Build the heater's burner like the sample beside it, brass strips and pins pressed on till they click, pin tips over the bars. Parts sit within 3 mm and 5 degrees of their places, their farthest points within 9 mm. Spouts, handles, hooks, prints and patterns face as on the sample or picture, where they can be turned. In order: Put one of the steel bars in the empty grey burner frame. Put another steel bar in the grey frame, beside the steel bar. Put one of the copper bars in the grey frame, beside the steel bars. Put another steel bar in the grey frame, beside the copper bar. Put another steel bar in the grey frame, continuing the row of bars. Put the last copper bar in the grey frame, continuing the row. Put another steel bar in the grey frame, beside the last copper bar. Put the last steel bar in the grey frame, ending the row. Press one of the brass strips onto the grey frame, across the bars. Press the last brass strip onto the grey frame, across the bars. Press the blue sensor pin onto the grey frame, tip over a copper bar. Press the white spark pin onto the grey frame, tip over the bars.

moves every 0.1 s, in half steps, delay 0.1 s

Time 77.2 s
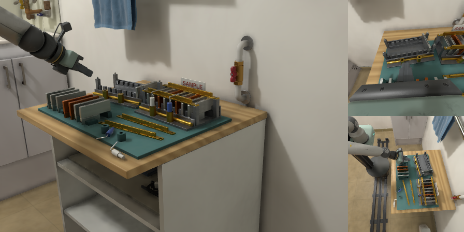C520 R430571551555559559573500432000e349488457

R469508487496508498500
R446514479499510499500
R433520474503512497500
R443530479507508496500
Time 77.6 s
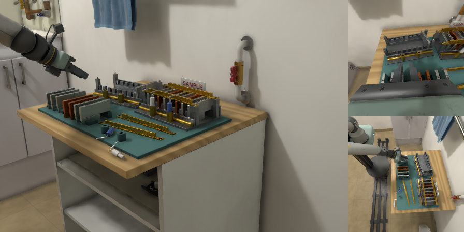C520 R422573548559560554569498427017e343496448

R465540488507502496500
R485546495504500499500
R494544500
R499538501
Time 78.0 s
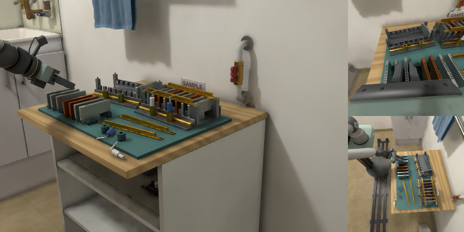C520 R415582545562556555567500426017e340512440

R500528500
R501514499
hold
hold
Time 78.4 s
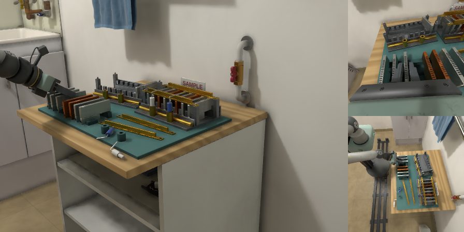C520 R415587545562556555567500426017e341516440

hold
R500500500500500500483
hold
hold
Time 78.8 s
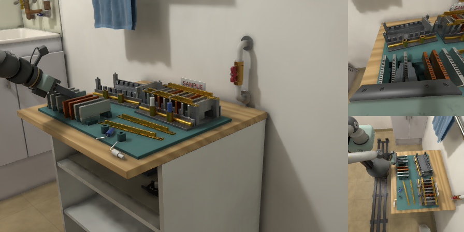C520 R415587545562556555567500426009e341516440

hold
R500494500
R500480500
R506464503
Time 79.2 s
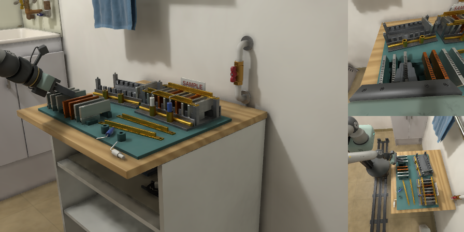C520 R415585545561556555567500426009e341514440

R518454508500496500500
R543458518498492504500
R572470529497486508500
R593478537495484510500
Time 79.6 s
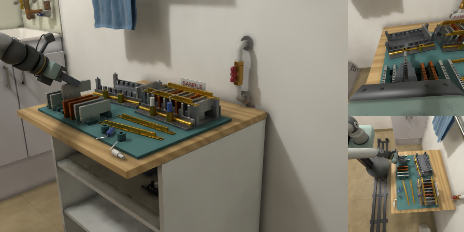C520 R424577549556559558571501430009e347497450

R603482539495484507500
R608482542497488503500
R608482542500492500500
R607482541502494496500
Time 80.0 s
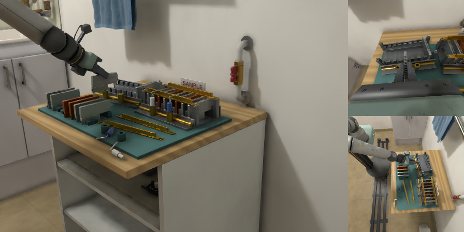C520 R448573558548562562578503437009e362483477

R603486539503496492500
R592494533505498490500
R574508525505500493500
R549518515
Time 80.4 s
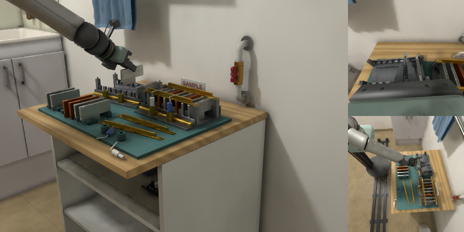C520 R468571566549557565580500440009e372489490

R522524507501502499500
R506518500
hold
hold
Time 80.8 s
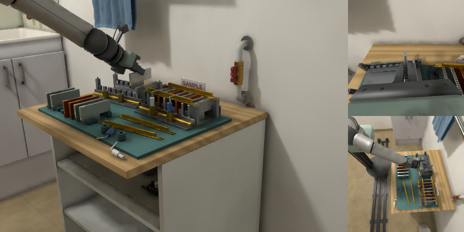C520 R471574567550556565579500439009e374493491

hold
hold
R500502500
hold
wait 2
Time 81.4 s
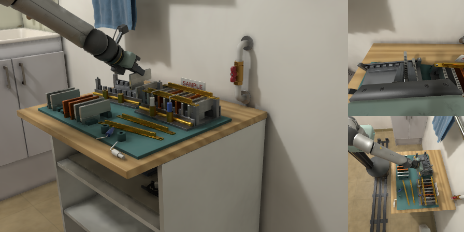C520 R471574567550556565579500439009e374493491

R500504500
R500512500500500497500
R500520500
R499528499
R500532500
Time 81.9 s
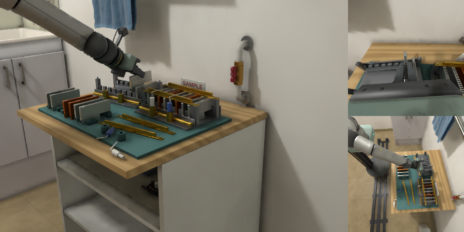C520 R471578567551556565579499439009e375498489

R500530500
R500526500
R500520500
R500512500
